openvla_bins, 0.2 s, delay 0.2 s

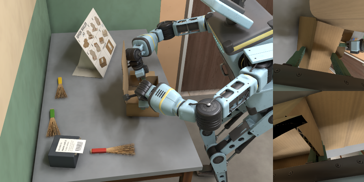R 56 -40 1790, 36 75 55, 1 -59 81, 2. L 34 44 1551, -1 23 97, 3 -97 23, 74. Base. Camera 1062, 2 -80 -60

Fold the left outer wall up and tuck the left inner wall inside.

128 128 128 128 128 128 0 128 130 129 125 128 129 149 128 128 128
